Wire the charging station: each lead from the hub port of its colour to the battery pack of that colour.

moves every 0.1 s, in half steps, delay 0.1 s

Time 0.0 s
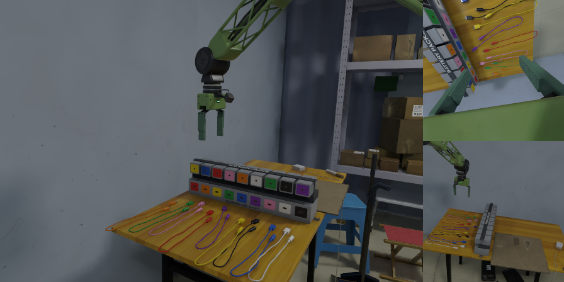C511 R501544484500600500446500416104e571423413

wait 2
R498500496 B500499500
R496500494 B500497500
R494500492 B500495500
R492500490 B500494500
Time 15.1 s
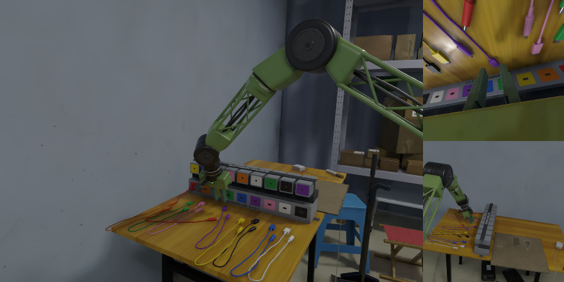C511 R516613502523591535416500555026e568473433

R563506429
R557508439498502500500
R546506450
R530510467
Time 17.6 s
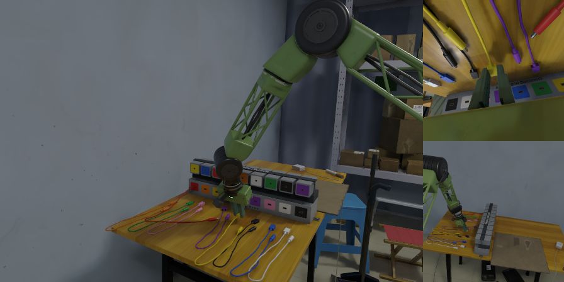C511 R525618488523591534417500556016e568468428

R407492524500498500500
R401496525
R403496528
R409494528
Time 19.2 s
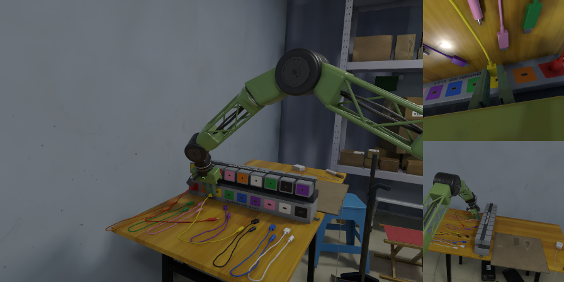C511 R504615528523591534416501554016e564492448

hold
hold
hold
hold
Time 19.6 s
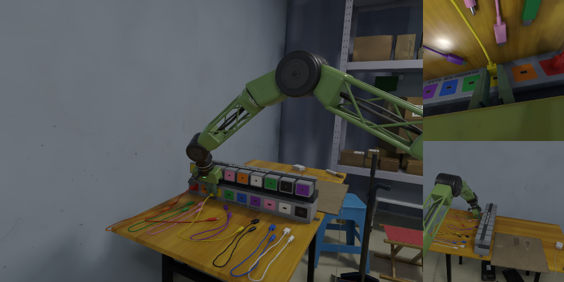C511 R504615530523591534416501554016e565492448

R504500502
R506500506500500502500
R508500510
R507500512
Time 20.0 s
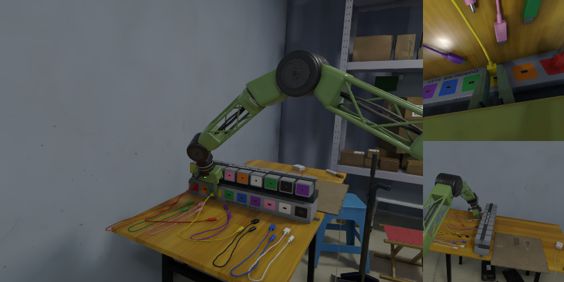C511 R505615531522591534416500554016e565492449

R509500514
R511500519
R513500521
R511500521
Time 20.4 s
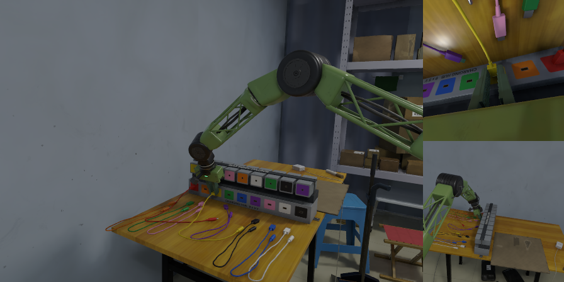C511 R506615532521592533416500554016e566492450

R511502519
hold
hold
R504500506
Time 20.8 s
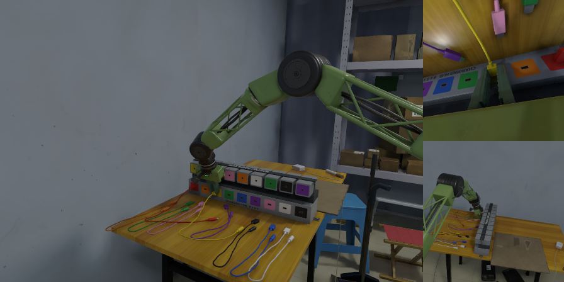C511 R507615533521592533416500554016e567492451

R500500500504500498510
R500500500
hold
hold
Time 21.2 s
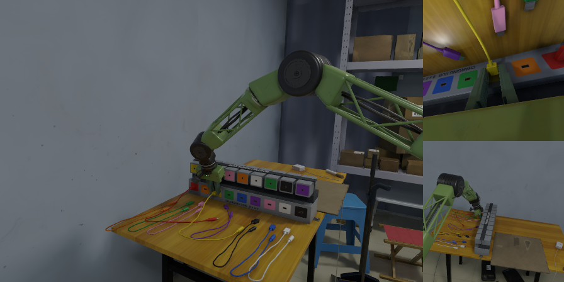C511 R507615533522592534416500554026e567492451

R498498498
R494484490498500500500
R491470480498498502500
R493472470498490502500
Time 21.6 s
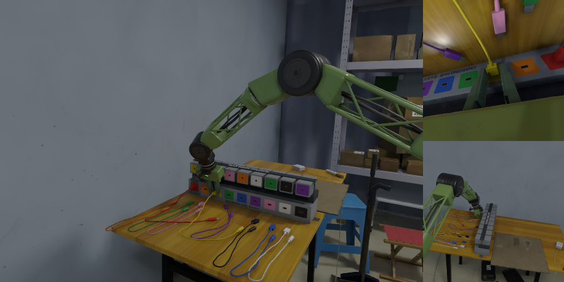C511 R506613532521592533416500554026e567489448

R500484466500478500500
R509494470500470498500
R517500475500466500500
R523506479500464500500
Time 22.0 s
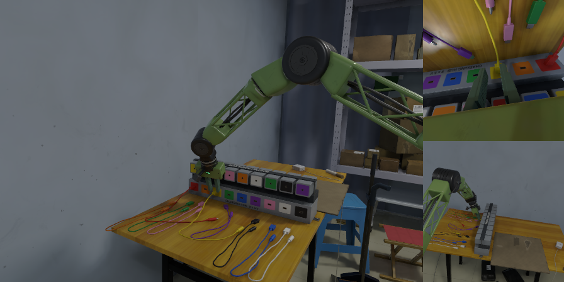C511 R507610525515592537408500538026e570480444

R525508481500462500500
R525512481500462500500
R525512481502464500500
R523512483502464500500
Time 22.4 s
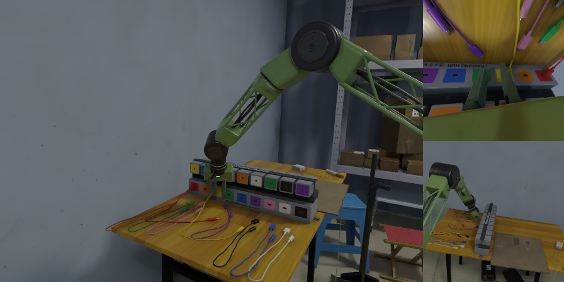C511 R512612520504592540401500510026e574473442

R523514483500466500500
R521518487500474500500
R512518491500484500500
R504512494500492500500
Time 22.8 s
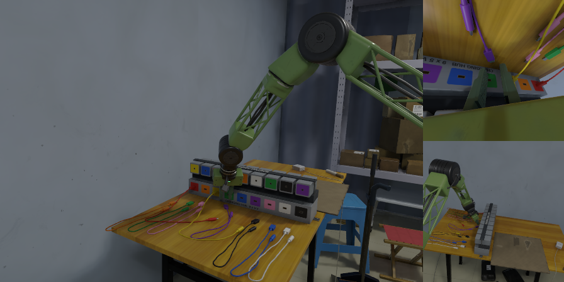C511 R516615517495591541401500488026e577470443

hold
R500500500
hold
R500502500
R500516500
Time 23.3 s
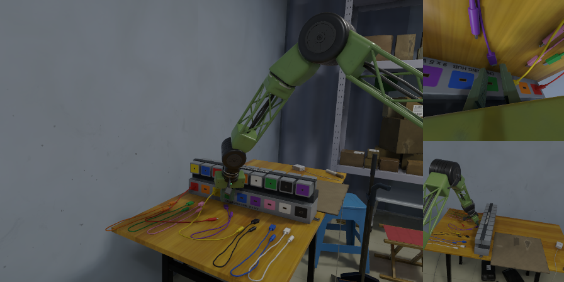C511 R517616517494591541401500486026e577470443

R500530502
R500534502
R500528500
R500516498
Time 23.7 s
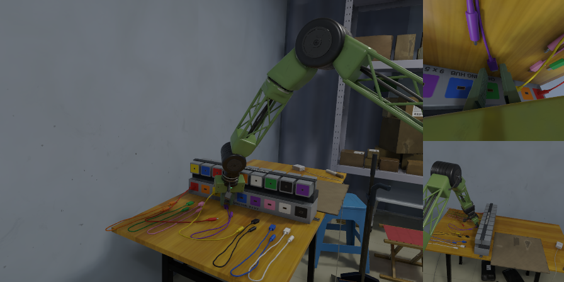C511 R517622517494591541401500486026e575474445

R500508500500500500483
hold
R498502502
hold
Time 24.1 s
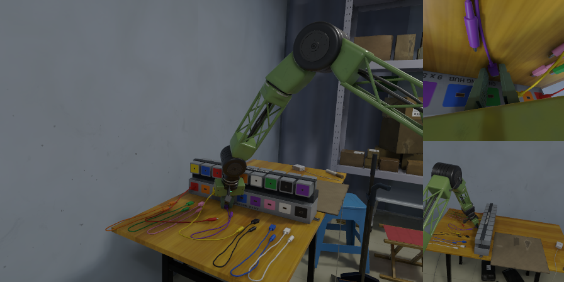C511 R517624517494591541401500486017e575475445

hold
hold
hold
hold
R498484494500502500500
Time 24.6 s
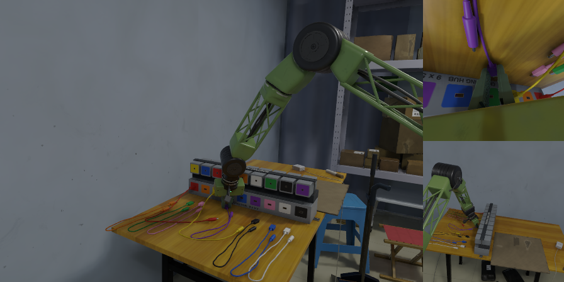C511 R517624517494591541401500486016e575475445

R499470488500508500500
R511466482500518500500
R525476479500528500500
R537484478500534498500
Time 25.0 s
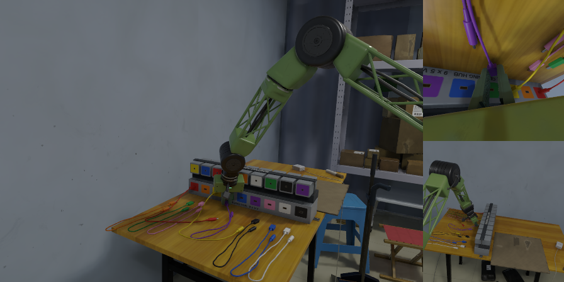C511 R518618514498591541400500495016e576470441

R543488478500536498500
R545492478500538500500
R545494476500538500500
R545496476500538498500
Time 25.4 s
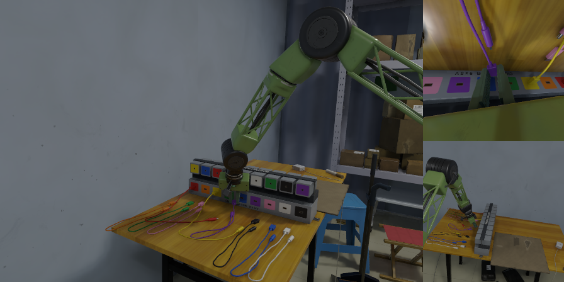C511 R527616509509591540403500523016e577467438

R547496478500536498500
R549496480500536500500
R547496486500534500500
R536500500500520500500
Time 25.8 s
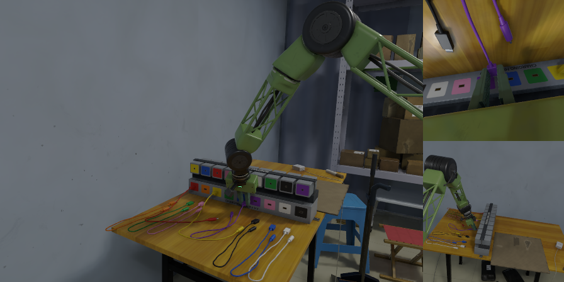C511 R538615504520591536413500549016e579464438

R528504509
R516502509
hold
hold
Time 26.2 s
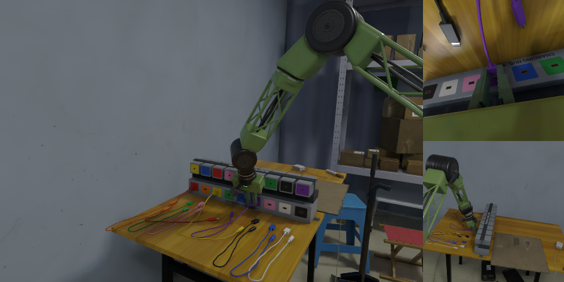C511 R543615505522591535416500554016e581464439

hold
R502502504
R504502506
R506500510
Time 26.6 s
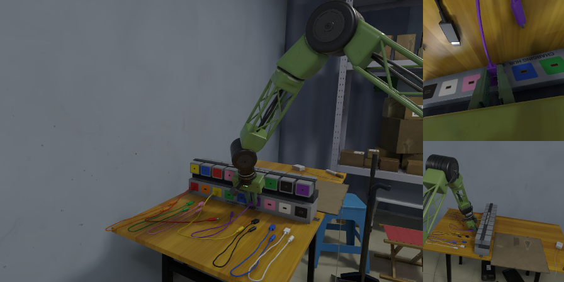C511 R543615506522591535416500554016e581464440

R508498510
R509500514
R509500516
R509500516500502500500
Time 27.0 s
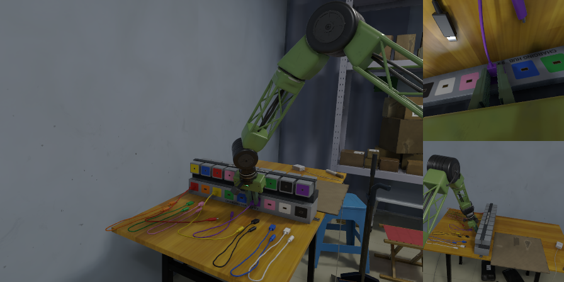C511 R544615508522591535416500554016e582464441

R509500514
R507500512
R507500512502500498500
hold
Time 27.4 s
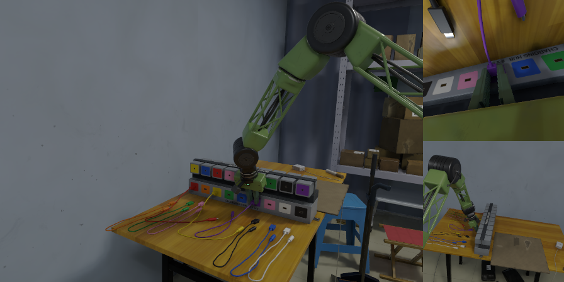C511 R545615509522592534416500554016e582464442

hold
R502500506
R500500500502500498510
R500500500
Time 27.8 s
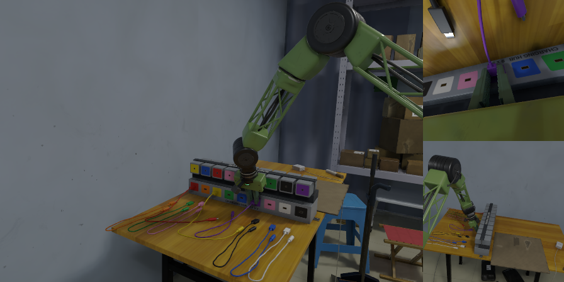C511 R545615509522591534416500554017e582464442

hold
R500500500502500500500
R498496498
R492482492
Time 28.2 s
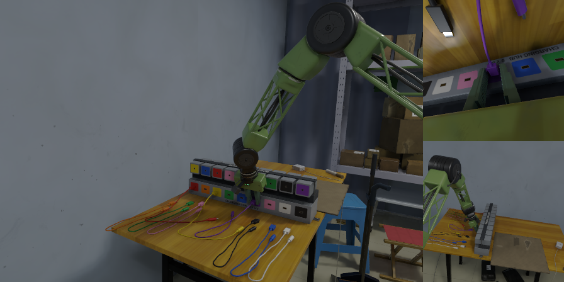C511 R545615509522591535416500554026e582464441

R483470483498500500500
R469472483
R452486490
R432496507
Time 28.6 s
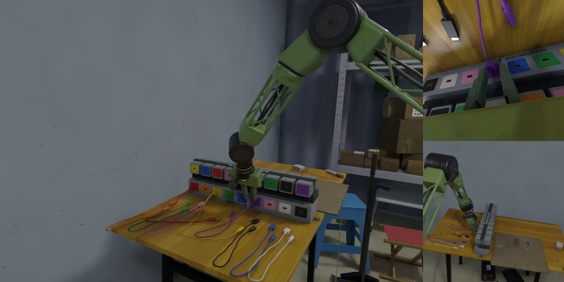C511 R538610506522591534416501554026e580463437

R415500526500502500500
R406504538
R406504538502502500500
R406502538
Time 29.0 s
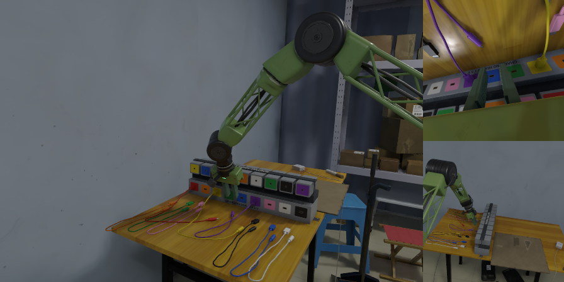C511 R518610513523591534417501556026e571474439

R406504540500502502500
R408506540500502502500
R414506538502502500500
R433512527
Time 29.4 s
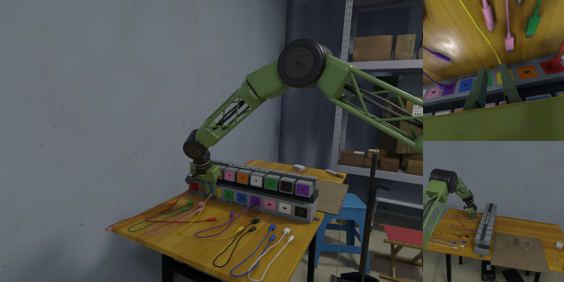C511 R498611521524591533418501557026e561490443

R457518518
R477522511
R492526506
R498518502
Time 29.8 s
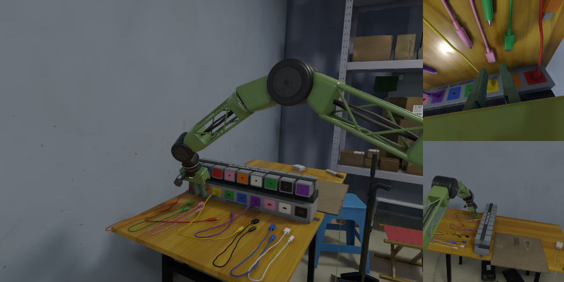C511 R492616524524591533418501557026e557499444

hold
hold
hold
R500510500
R500520500500498500500
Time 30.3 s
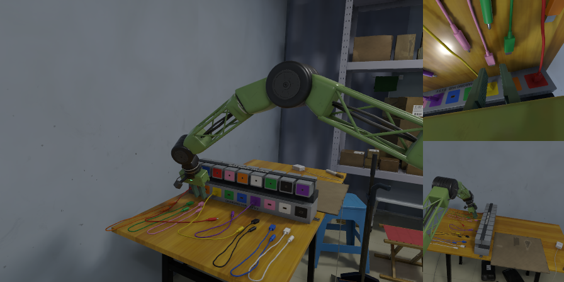C511 R492616524524591534418500557026e557500444

R500522500
R502516498
R504508498
R504504498
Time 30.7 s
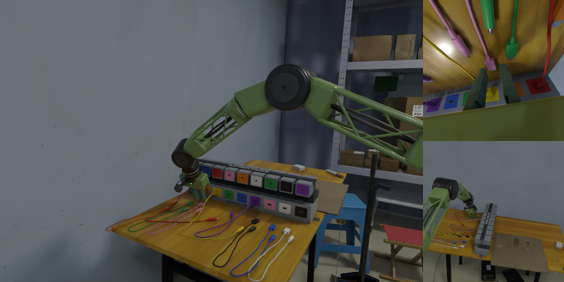C511 R492621524523591534417500556026e556501445

R504510498
R502518498
R500516500
R498506500500498502483
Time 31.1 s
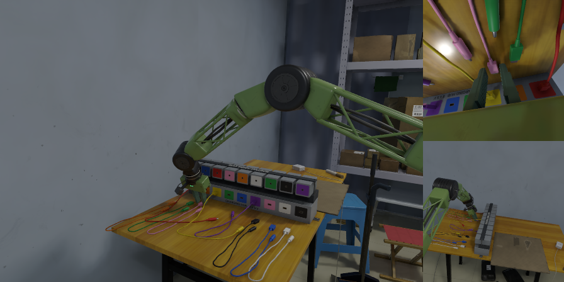C511 R493623523523591534417500556026e556502445

R500502500
R502502502500500500500
hold
R500502500
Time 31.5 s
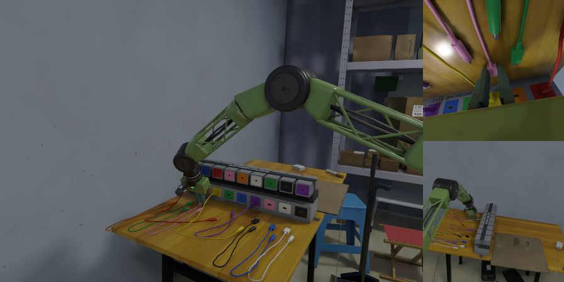C511 R493624524523591534417500556016e556502445

hold
hold
R500480500
R500456500
